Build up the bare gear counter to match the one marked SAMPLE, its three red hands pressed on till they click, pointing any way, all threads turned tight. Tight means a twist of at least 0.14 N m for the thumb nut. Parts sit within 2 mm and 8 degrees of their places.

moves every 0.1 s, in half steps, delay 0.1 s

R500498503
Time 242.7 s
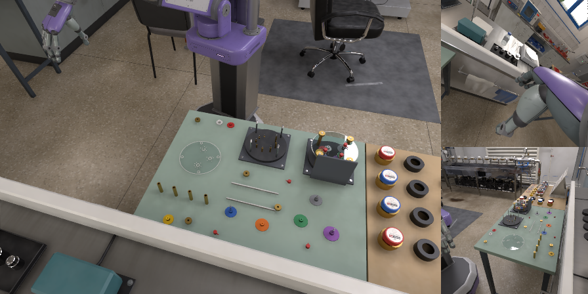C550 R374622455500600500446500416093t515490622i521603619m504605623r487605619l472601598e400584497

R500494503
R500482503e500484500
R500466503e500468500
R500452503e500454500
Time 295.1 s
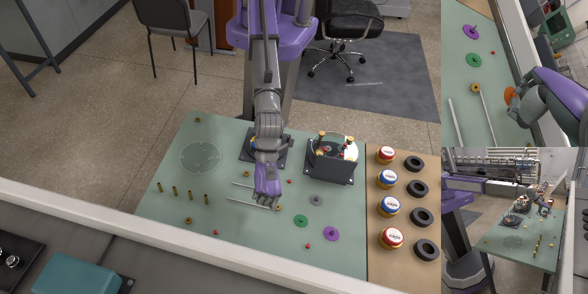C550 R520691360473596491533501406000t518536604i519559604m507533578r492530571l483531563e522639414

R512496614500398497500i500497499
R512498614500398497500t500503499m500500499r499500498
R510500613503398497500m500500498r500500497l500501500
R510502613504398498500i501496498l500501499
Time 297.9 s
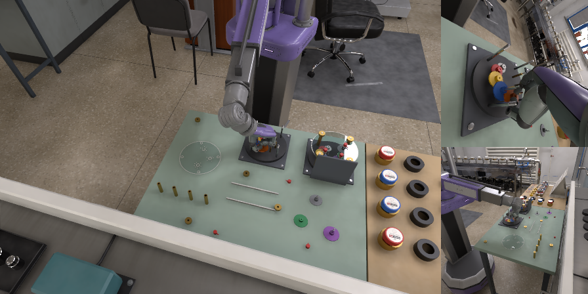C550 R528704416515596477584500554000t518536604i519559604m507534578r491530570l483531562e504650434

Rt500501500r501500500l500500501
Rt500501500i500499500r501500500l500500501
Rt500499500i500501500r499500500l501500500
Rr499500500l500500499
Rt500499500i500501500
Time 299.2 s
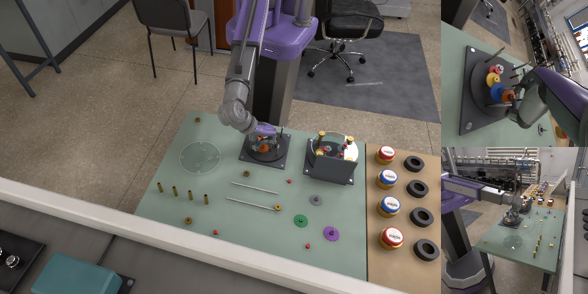C550 R528700415515596477585500553000t518533604i518562604m507534578r491530571l482531562e504647434

R537402437507546501500m500501505r500501503l500501506
R555418407510568501500m499501503r500501503
R568448386510582501500m499501503
R571474379511588499500r500500502l501501502
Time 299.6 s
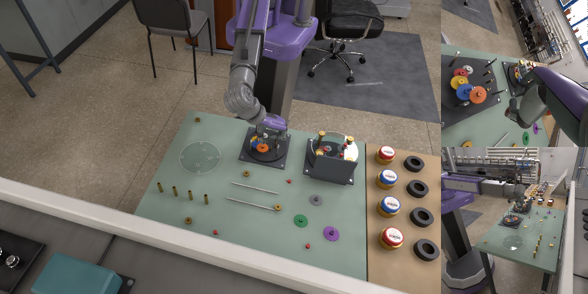C550 R534682404507597478596499528000t518534604i518562604m507535584r491531576l482531568e509631429

R573490375511590496500m500501502
R571498373510592495500
R570508375510592495500
R571526376508592494500
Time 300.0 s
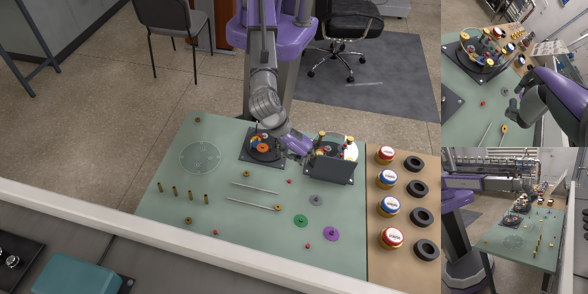C550 R548680380496599488595500468000t518534604i518562604m506536586r491531578l482532570e523629417

R571554376507590492500
R570580378504588493500
R565592384502584491500
R557586401501574493500
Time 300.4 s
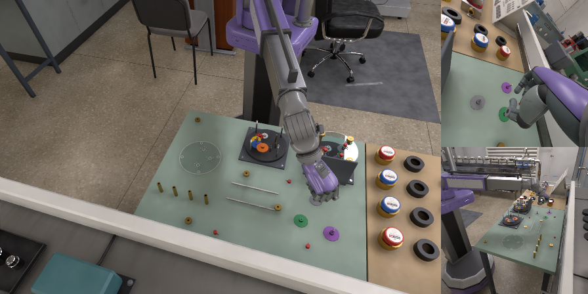C550 R562689355496600498559501419000t518534604i518562604m506536587r491531578l482532570e542637402

R539562431500552494500
R524534460497532497500
R510514485
hold
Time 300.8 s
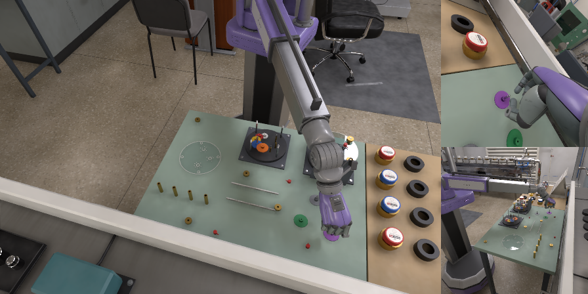C550 R570703340500600501524501403000t518534604i518562604m506536587r491531578l482532570e556648391

hold
R499498502
hold
hold
R499506502
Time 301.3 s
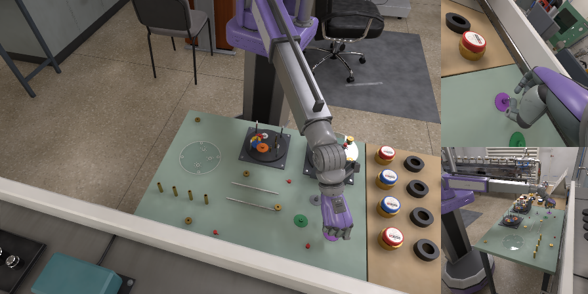C550 R571704339500600500522500403000t518534604i518562604m506536587r491531578l482532570e557649391

R499514502
R499522502
R499526502
R499524502
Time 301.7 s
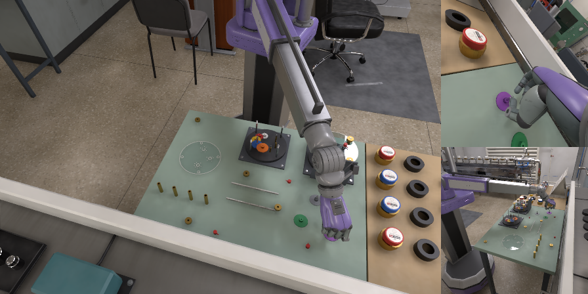C550 R571706339500600500522500403000t518534604i518562604m506536587r491531578l482532570e557652390

R499518502
R499508502
hold
R500498503
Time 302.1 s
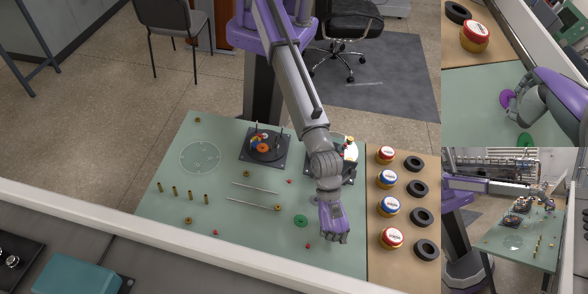C550 R571711339500600500522500403000t518534604i518562604m506536587r491531578l482532570e557656390

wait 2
Rt499504500i500497500
Rt500505499i501496499
Ri501495499
Rt500503500i501495499
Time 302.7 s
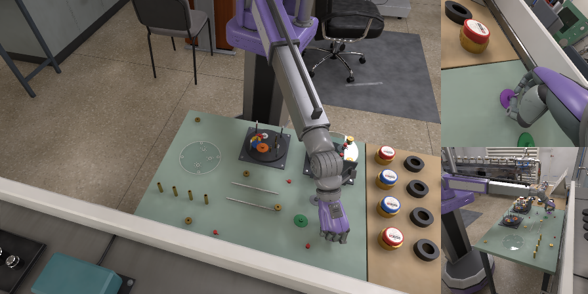C550 R571711339500600500522500403000t518536604i519560604m506536587r491531578l482532570e557656390

Ri501496499
Rt500498499i500499499
Rt500500498i500498498m500499497r500499497l501500498
Rm500498496r500499496l501499496
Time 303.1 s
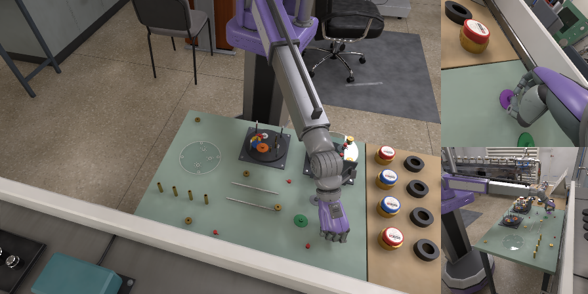C550 R571711339500600500522500403000t518538604i520556604m506536587r491531578l482532570e557656390

Rt500503499i500497499m500498496r500499496
R499496502m500498496r500499496l501499496
R499494502m500498496r500499496l501500497
R499490502t501503499m500499496r500499496l501500497
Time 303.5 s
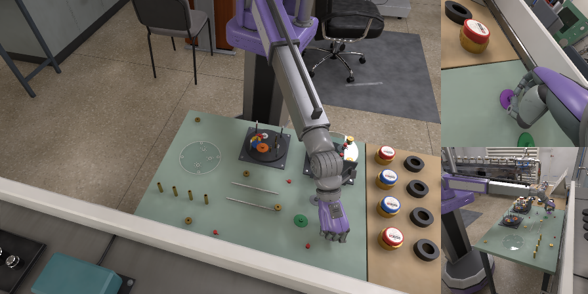C550 R571711339500600500522500403000t518538603i519555603m506534582r492530574l483531566e557656390

R500482503i501497499m500499496r500499496l501500498
R500470503r500499496l501500498
R496446507500504500500t500504498m500500497r500500497
R491416519500510500500
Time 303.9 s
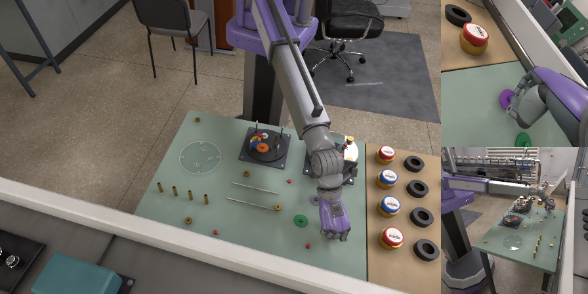C550 R571708339500600500522500403000t518538604i520555603m506533578r492529570l483531562e557653390

R479400545500526500500
R464400577500546500500
R450420608500564500500
R443452626500574500500
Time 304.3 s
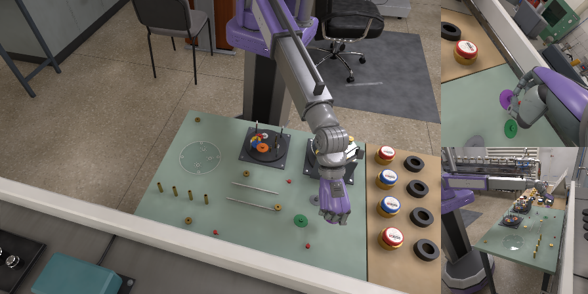C550 R567691347500600500506500400000t518538603i520555604m506533576r492529569l483531561e557638400

R441480631502578501500
R438494632502580501500
R438498632502580501500
R439500633502580501500
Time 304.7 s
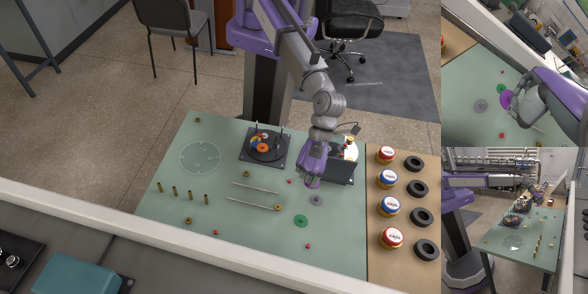C550 R555684372501600500455500411000t518538603i520555604m506533576r492529569l483531561e559633424

R439500633503580503500
R436500633503582503500
R440500626503578503500
R445500617503572500500
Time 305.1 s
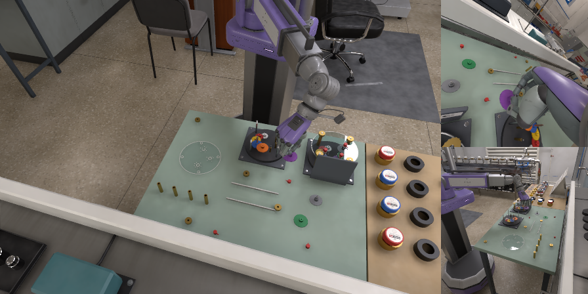C550 R543684398501600499415500447000t517538603i520555604m506533576r492529569l483531561e558632441

R456500592503556500500
R473500558504536501500
R486502528503518503500
R494506510
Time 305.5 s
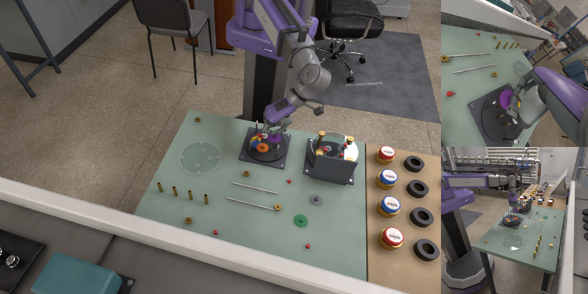C550 R535684416501600499401500484000t517538603i520555604m506533576r492529569l483531561e555632450

R496520505
R499542502503500500500
R499552502
R499546502
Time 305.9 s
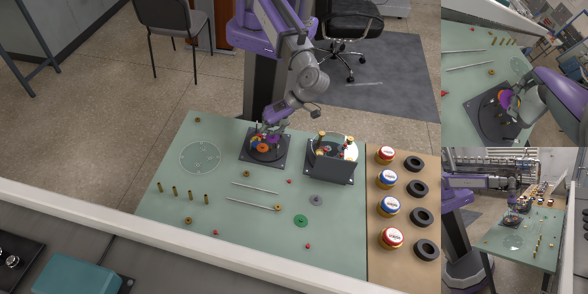C550 R534689417500600500401500487000t517538603i520555604m506533576r492529569l483531561e555636449

R499528502t502503499i500497498r500500498
hold
hold
hold
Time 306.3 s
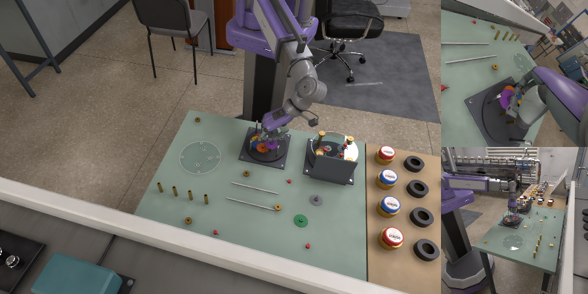C550 R534695417500600501401500487000t518538604i520555604m506533576r492529569l483531561e555641449

R499500502
R497504500
R496508502
R496510502
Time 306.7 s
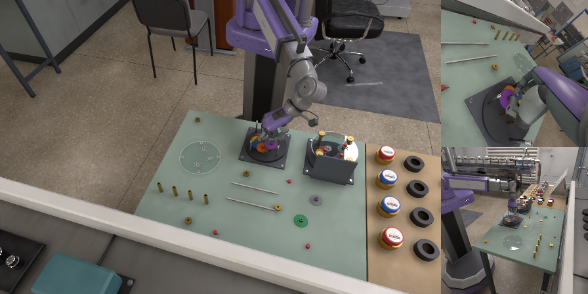C550 R534696417500600500401500487000t519538604i519555603m506533576r492529569l483531561e555642449

R499510502
R499510502
R500510503
R499508502
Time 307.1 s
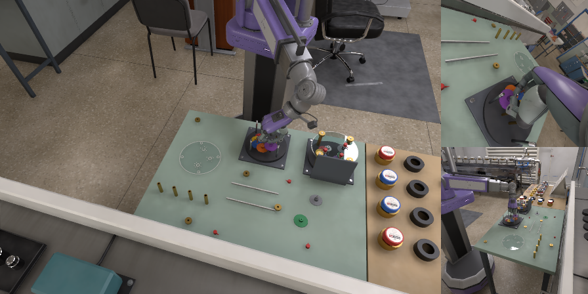C550 R534698417500600500401500487000t519538604i519555603m506533576r492529569l483531561e555644449

R499504502
hold
hold
hold
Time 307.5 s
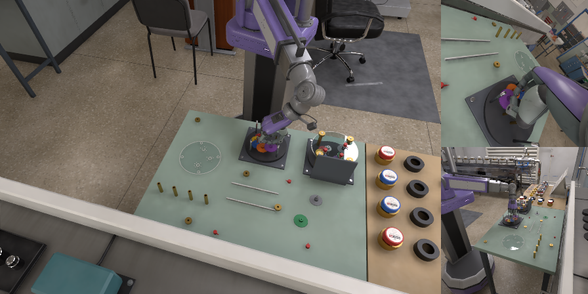C550 R534699417500600501401500487000t519538604i519555603m506533576r492529569l483531561e555645449

hold
R499500502
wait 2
Rt499503499i500498499
Rt500501499i500499499r500500499
Rt500499500i500501500r500500501
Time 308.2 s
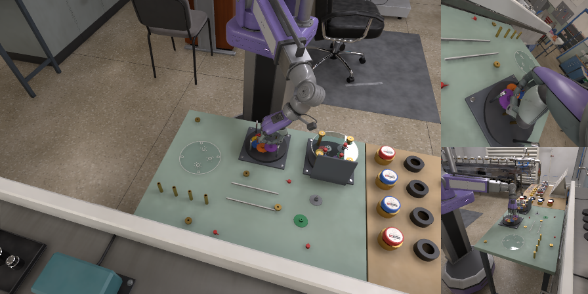C550 R534700417500600500401500487000t518538604i519555603m506533576r492529569l483531561e555645449

Rr499500500
Rt500499500r500500499
Rt500498500i500501500r500500499
Rt500497501i499502501
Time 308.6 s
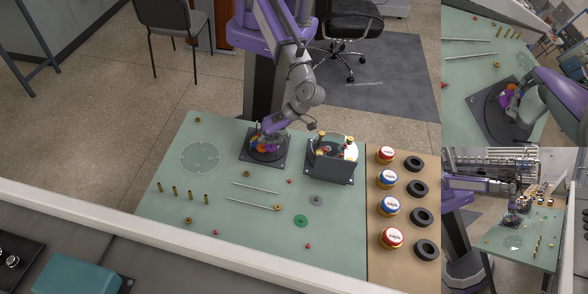C550 R534700417500600500401500487000t519537604i519556603m506533576r492529569l483531561e555645449

Rt500494501i499507501m500500502r500500502l500500502
Rt499496500i499505501m500500505r499501503l499501506
Rt499499500m500500506r499502505
Rm500501505r499502505l500501506
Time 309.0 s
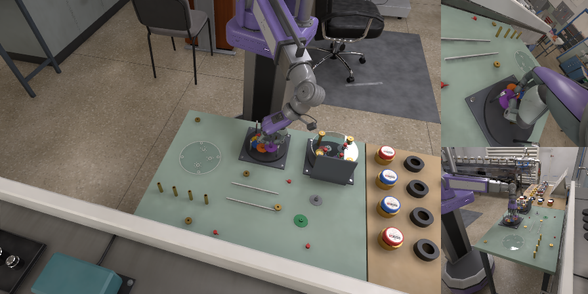C550 R534700417500600500401500487001t518532604i518562604m507533579r492530572l482531564e555645449

R497486500m500501503l500500504
R498472499t500501500m500501503r500500502l500501504
R500450497m500501503r500500502
R502438491500496500500
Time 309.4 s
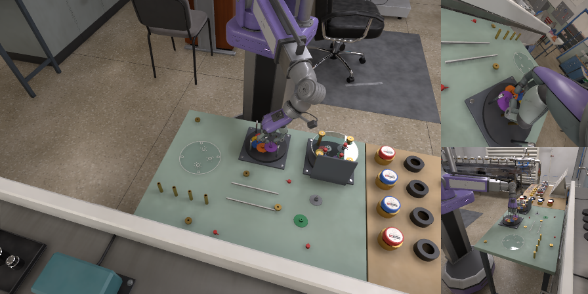C550 R534696417500600500401500487000t518533604i518562605m507534583r491531577l482532569e555643449

R508448467503488503500m500501502
R514472435507480504500m500501502
R523492401512470505500m500502501
R529498376513462503500m500502501
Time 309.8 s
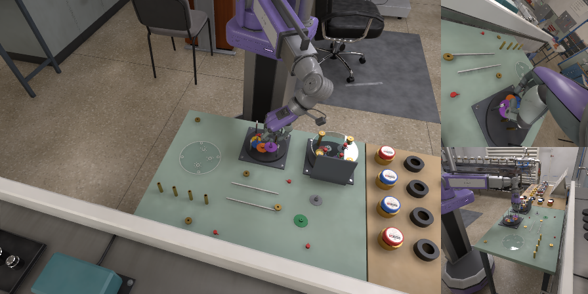C550 R536688408498600504403499477000t518533604i518562605m507535586r491531578l482532570e556636443

R532500366514460505500
R532506363513458506500
R535528363512458508500
R534552365512458508500
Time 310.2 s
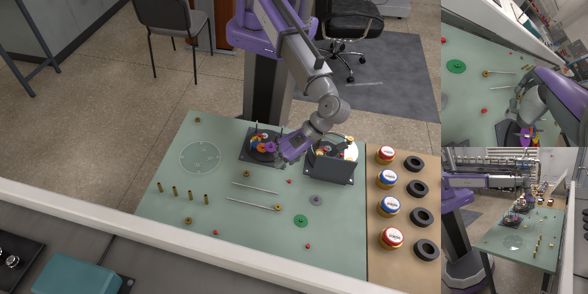C550 R542689382492599513413499451001t518534604i518562605m507536587r491531578l482532570e562636420

R533574372512460508500
R529586379510462506500
R524574409506470505500
R515550444503482503500
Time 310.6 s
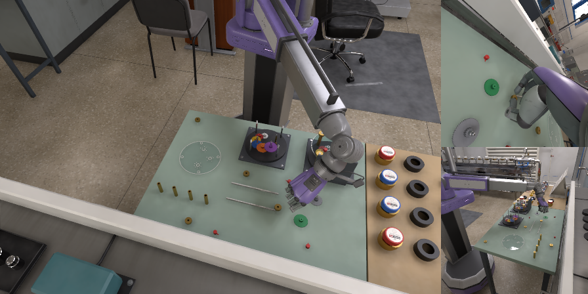C550 R548704357482596519428500430001t518534604i518562605m507537587r491531578l482532570e568648396

R508522475500490503500
R501508493
hold
R499498502498500499500
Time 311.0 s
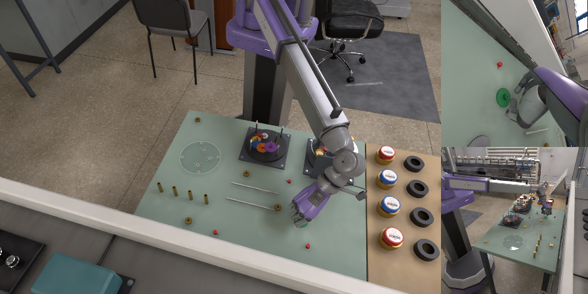C550 R550708351479596519433500426001t518534604i518562605m507537587r491531578l482532570e570654389

hold
R500500503
R500506503
R500514500
R500520500
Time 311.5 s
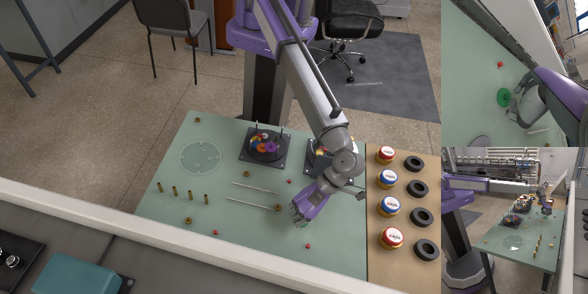C550 R550709352479596519433500426001t518534604i518562605m507537587r491531578l482532570e570655390

R499522502
R499520502
R499514502
R499508502
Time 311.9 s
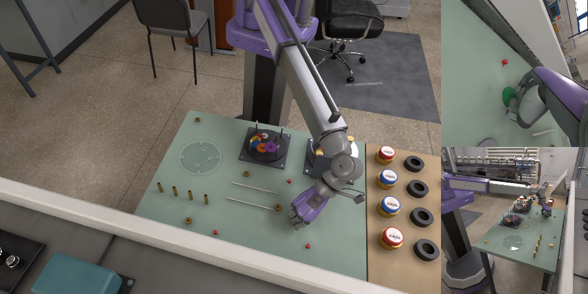C550 R550714351479596519433500426001t518534604i518562605m507537587r491531578l482532570e570659389

R500502503
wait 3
Rt499503500i500498501
Rt500505500i501496500
hold
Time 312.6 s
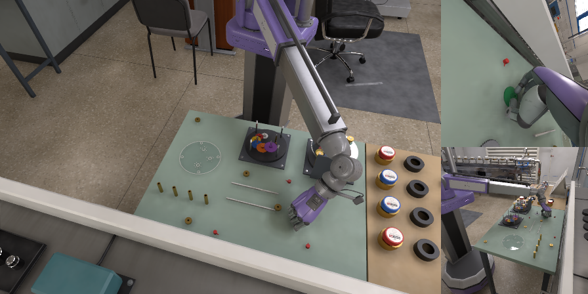C550 R550714351479596518433500426000t517534605i519561604m507537587r491531578l482532570e570660389

Rt500499499i500496499
Rt500500498i500499499r500500499
Rt500502498i500498499m500498496r500499496l501499497
Rt501504498
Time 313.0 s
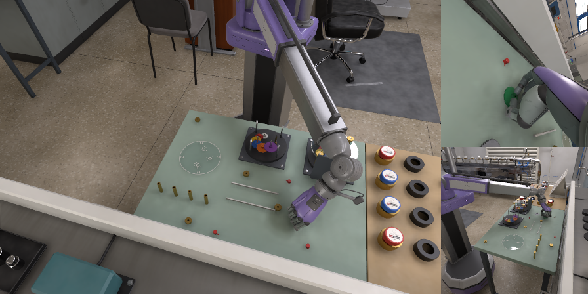C550 R550715351479596518433500426000t517534604i519558603m507537587r491531578l482532570e570660389

R500498503m500498496r500499496l502499496
R499496502i500498500m500498496r500499496l502500496
R499494502m500498496r500499496l501500496
R499486502t500502499m500499496r500499496
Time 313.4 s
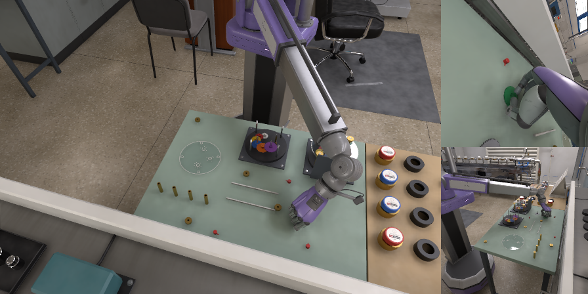C550 R550714351479596519433500426000t518536604i519559604m507534581r492530573l483531565e570660389

R500472503t499501499m500499497r500499496
R499452507500502500500m500500498r500500497
R497422516500506500500
R493400539500512500500t500501500l501500501
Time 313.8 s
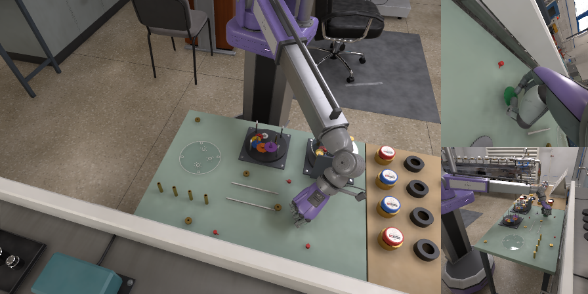C550 R550708352480596519432500427000t518536604i519559604m507533578r492529570l483531562e570656390

R488392574500524500500
R484408609500538500500
R480440632500546500500
R479470642502550501500
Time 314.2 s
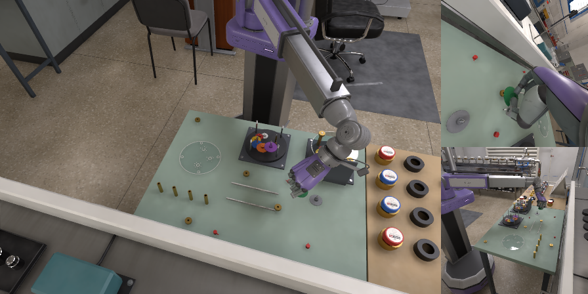C550 R547689367484596521419500441000t518536604i519559604m507533577r492530570l483531562e569639399

R477490645503552500500t500503499i501496498
R477496645503552500500
R476500646503552500500m500500499r500500498l501500500
R478500643503550500500r500500497
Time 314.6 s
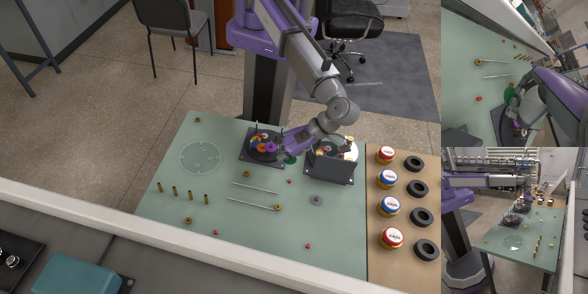C550 R543687396492597525404500472000t518536604i519558604m507533577r492530570l483531562e567635417

R479500630503546500500
R482498609503538500500
R488498572504526501500
R494500540504514501500
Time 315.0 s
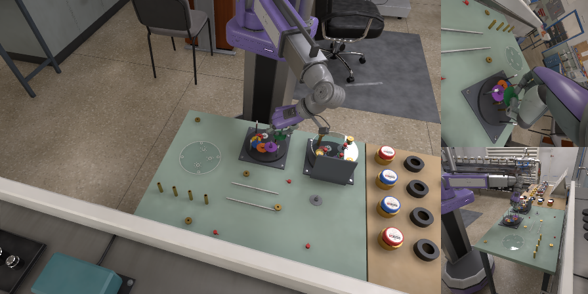C550 R540687420500596526400500500000t518536605i519558604m507533577r492530569l483531561e562635433

R498504514503506500500
R498514506i500497498
R497536500r500500499l500500501
R499552502m500500501l500500502
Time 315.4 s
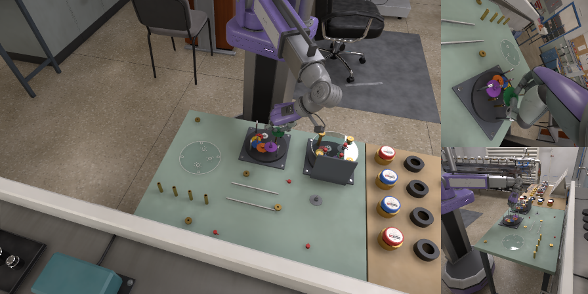C550 R539689423501596527400500504000t518536605i519558604m507533576r492529569l483531561e560636436

R499548502r499500500
R499532502
R499514502
hold
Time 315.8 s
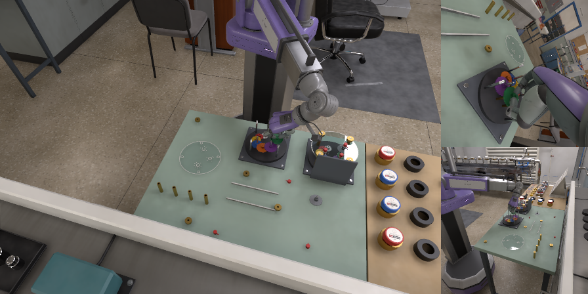C550 R539697423501596528400500504000t518536605i519558604m507533577r492530570l483531562e560644435

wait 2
R499500502
R499504502
R499506502
R500508503
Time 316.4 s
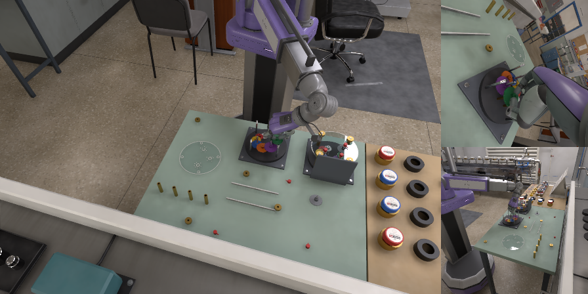C550 R539698423501596528400500504000t518536605i519558604m507533577r491530570l482531562e560645435

R500510503
R499510502
R499510502
R499508502
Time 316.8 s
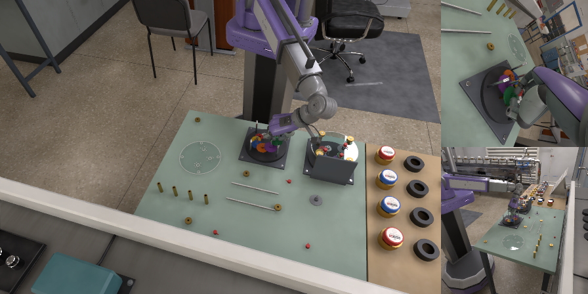C550 R539700423501596528400500504000t518536605i519558603m507533577r491530570l482531562e560647435

hold
hold
Rm500501501
Rt500501499i500499499m500500501
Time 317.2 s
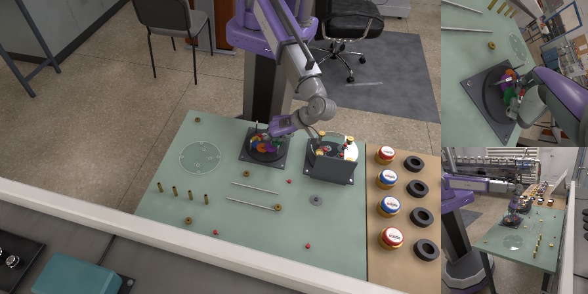C550 R539702423501596528400500504000t518536605i519558603m507533577r491530570l482531562e560648435

Rt500499500i500501500m500500499r500500501l501500500
Rm500500499r500500501l501500500
Rr500500499l499500500
Rt500499500i500501500r500500499l499500500
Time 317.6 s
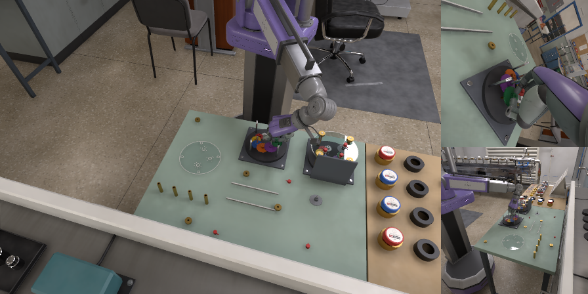C550 R539702423501596528400500504000t518535605i519560604m507533577r492529571l483531562e560648435

Rt500498500i500502500l500500501
R499490502t500498500l501500500
R499474502t500499500m500500502r500500501l501500502
R501448487497500500500m500501505r500501503l500501502
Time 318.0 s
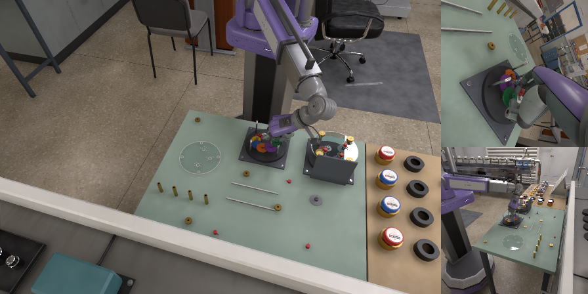C550 R539700423501596528400500504000t518533605i519561604m507533577r492530570l482531562e560647435

R501424466496500502500t500501499m499502507l500502504
R506426433490500502500m499502507r500501503l500502504
R512450401487500502500i500500501m500501503r500501503l500501503
R526476379485500502500m500501503r500501503l500501502
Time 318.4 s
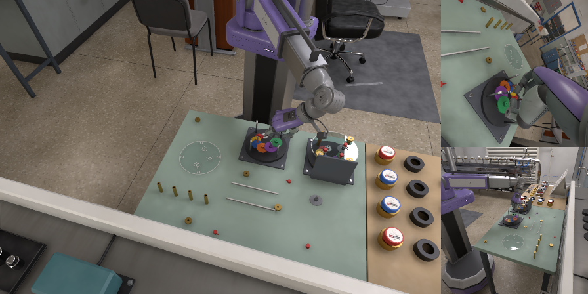C550 R540688413500597523400499504000t518534604i519562604m506535584r492531574l482532566e561637431

R539490374482500503500m500501502l500500502
R554498377480500501500r500500502l500500504
R566502385479498500500
R577518394480500498500l500500501
